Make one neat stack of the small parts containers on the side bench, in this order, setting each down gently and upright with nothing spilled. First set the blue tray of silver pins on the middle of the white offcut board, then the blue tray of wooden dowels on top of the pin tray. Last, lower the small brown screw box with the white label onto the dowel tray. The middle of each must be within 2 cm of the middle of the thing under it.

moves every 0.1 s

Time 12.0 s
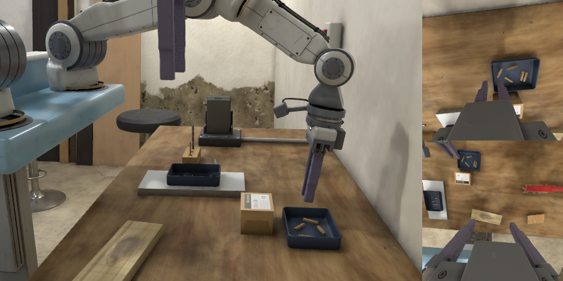C515 R487510385500600500494500400080e418422396 L546575434488599501493500400021e493480459

L500522500
L500516500
L500509500
L500504500
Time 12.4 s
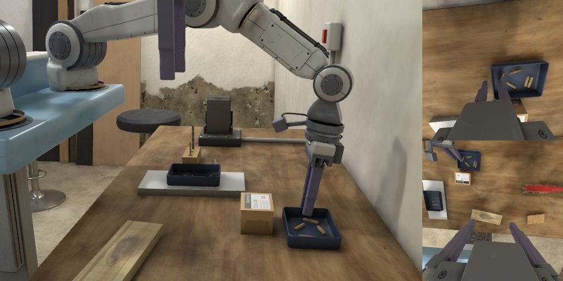C515 R487510386500600500494500400080e418422396 L546582434488599500494500400021e494484458

hold
hold
L499500500500500500479
hold
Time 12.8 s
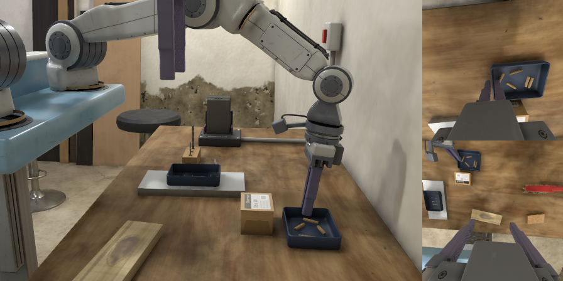C515 R487510385500600500494500400080e418422396 L546582434488599500494500400002e494484458

hold
hold
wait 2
L500492500
L500482500
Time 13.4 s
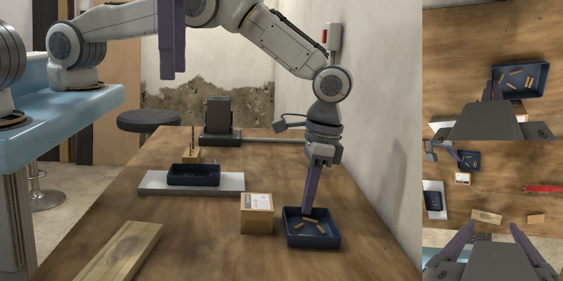C515 R487510385500600500494500400080e418422396 L546581434488599501494500400002e494483458

L499468501500502500500
L497460503500503500500
L494460506500507500500
L490466510500510500500
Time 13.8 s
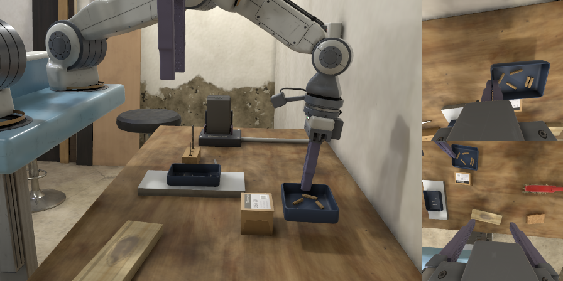C515 R487510385500600500494500400080e418422396 L545568435488599501489500401002e491475459

L486478514500515501500
L482488518500519501500
L479495520500522501500
L478497522500523500500
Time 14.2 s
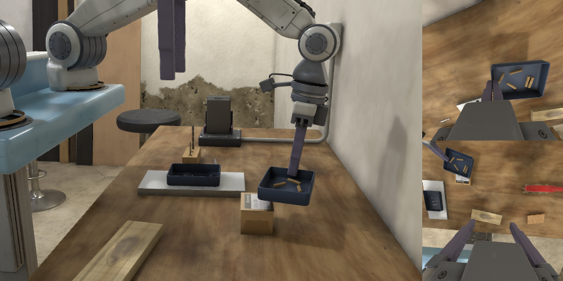C515 R487510385500600500494500400080e418422396 L538564441488599504467500406002e488465462

L478498522500523500500
L478499522500523500500
L478499521500523500500
L478499521500523500500
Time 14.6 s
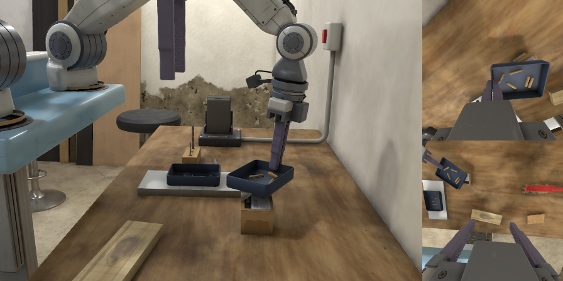C515 R487510385500600500494500400080e418422396 L531564448490599507442500418002e483457464

L478498521500523501500
L478499522500523501500
L479499522500523501500
L479499522500523500500
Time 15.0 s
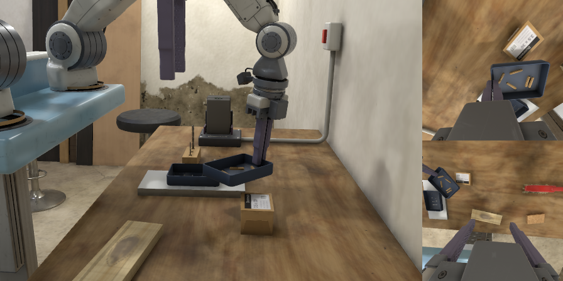C515 R487510386500600500494500400080e418422396 L523563455492599509422500437002e479450467

L479498521500523500500
L478498521500523500500
L478498521500523500500
L478499521500523500500
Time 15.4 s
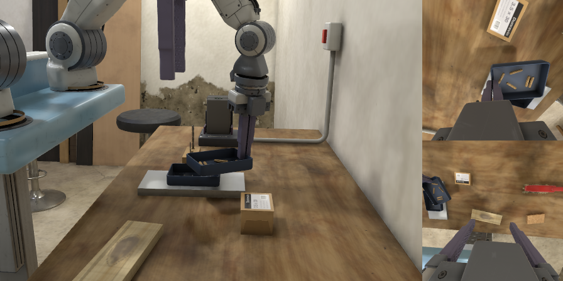C515 R487510385500600500494500400080e418422396 L517563462495599511409500458002e474445470

L479499521500523501500
L479499521501523501500
L480499520501522501500
L481499519500521500500
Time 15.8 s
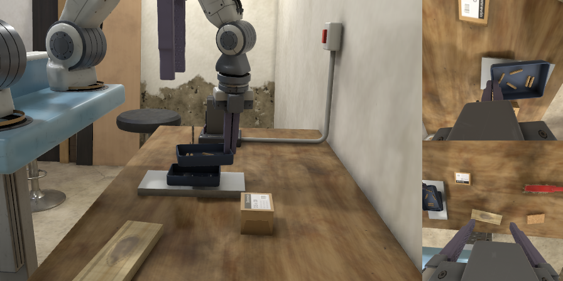C515 R487510385500600500494500400080e418422396 L508563470498599513401500488002e470440473

L484503516500517500500
L488508512500513500500
L492513507500508500500
L496515503
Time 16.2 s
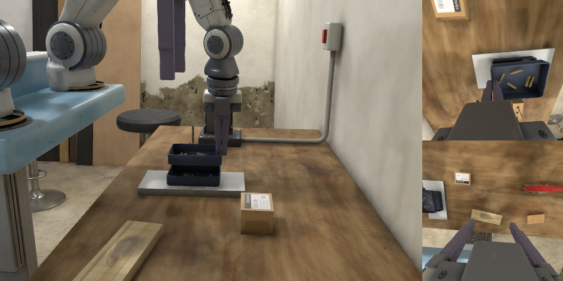C515 R487510385500600500494500400080e418422396 L504566474500599513400500503002e468439475

L498512501
hold
hold
hold
L499503500500501500500
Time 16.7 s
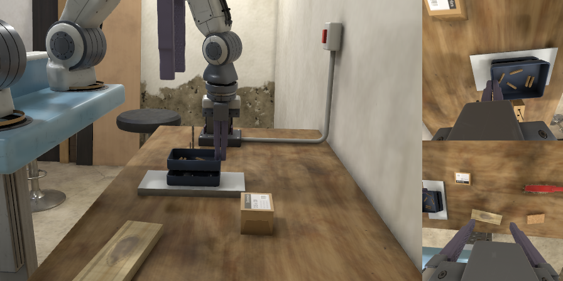C515 R487510386500600500494500400080e418422396 L504568474500599513400500503002e470440475

L499507500
L499509501
L499507500
L499504500
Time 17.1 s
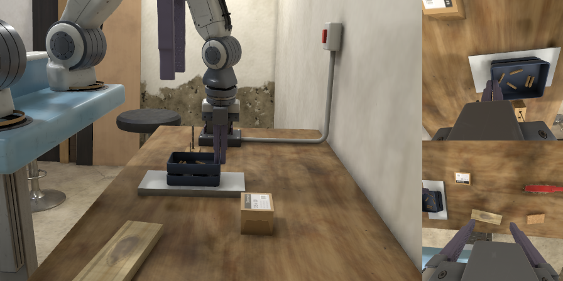C515 R487510385500600500494500400080e418422396 L504571474500599513400500504002e472442474

L500502500499500500516
hold
hold
hold
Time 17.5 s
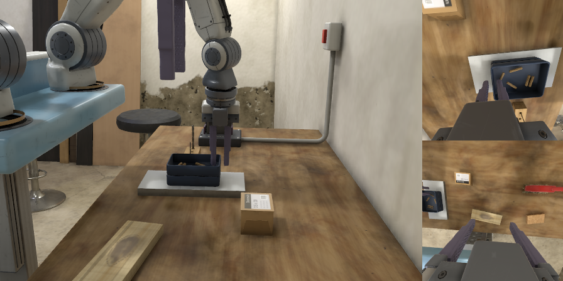C515 R487510386500600500494500400080e418422396 L504571474500599512400500504018e472442475

hold
hold
L500490500
L500480499
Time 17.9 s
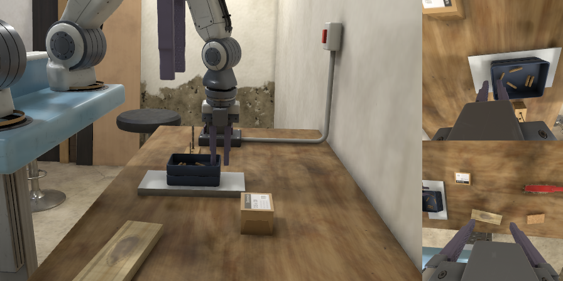C515 R487510385500600500494500400080e418422396 L504571474500599512400500504018e472442475

L502470494
L504469487
L511477473501501501500
L516488459501501501540
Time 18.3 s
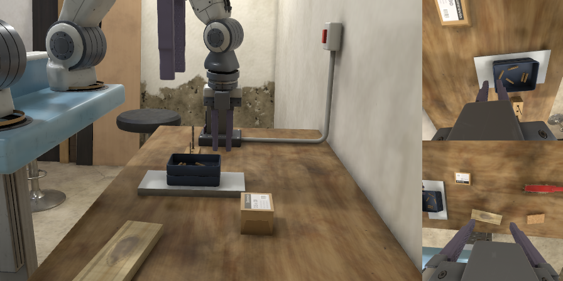C515 R487510386500600500494500400080e418422396 L505561470500599512400500504018e466437475

L521497446501501500540
L522502439501501500540
L524504436501501500522
L524506436501501500500
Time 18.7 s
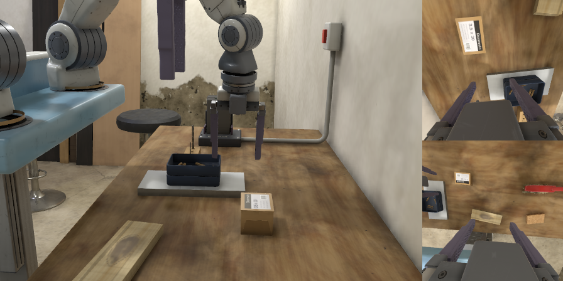C515 R487510386500600500494500400080e418422396 L513560450500599514400499505079e469443464

L523509439
L520513445500501499500
L516516458
L511516472
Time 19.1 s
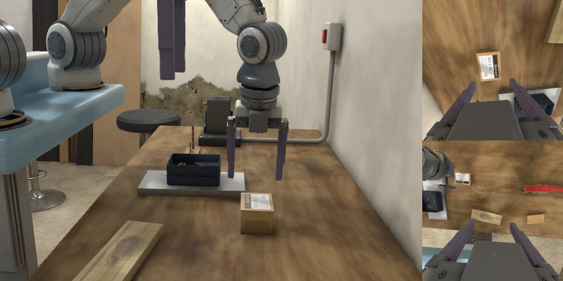C515 R487510385500600500494500400080e418422396 L521564431500599515400499506079e474454453

L505511485
L502506494
hold
hold
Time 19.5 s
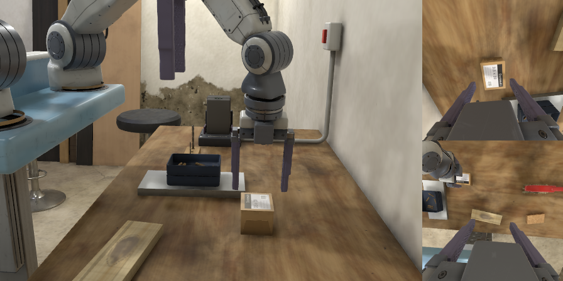C515 R487510385500600500494500400080e418422396 L522567427501599514400500507079e476457450

hold
L499506500
L497514500
L497525500
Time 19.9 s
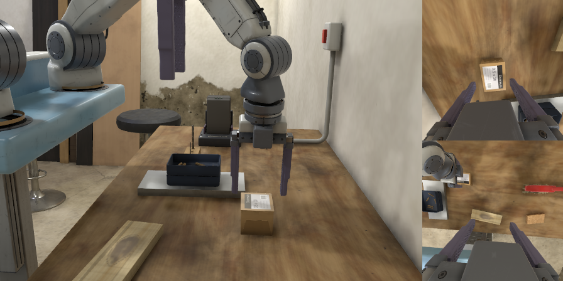C515 R487510385500600500494500400080e418422396 L522570427501599514400500506079e476458450

L498530500
L499528500499500500500
L499520500
L500511500
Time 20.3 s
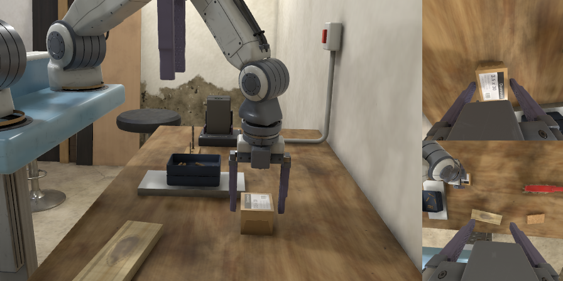C515 R487510386500600500494500400080e418422396 L521579427501599514400500507079e479463448

L500505500
hold
hold
L500499500500500500479
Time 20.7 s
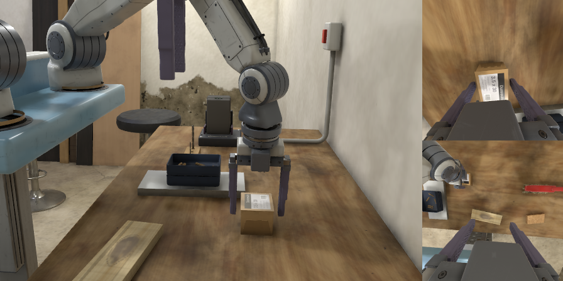C515 R487510386500600500494500400080e418422396 L521580427501599513400500506079e479464448

hold
hold
L500500500500500500497
hold
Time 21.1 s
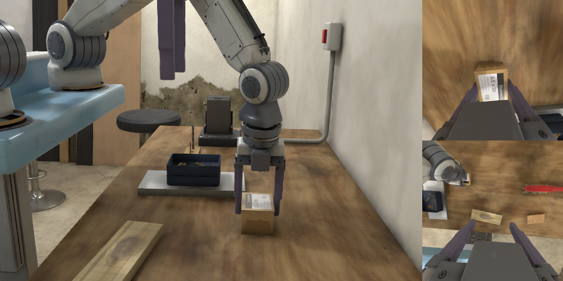C515 R487510385500600500494500400080e418422396 L521580427501599513400500506059e479464448

hold
hold
hold
L500492500
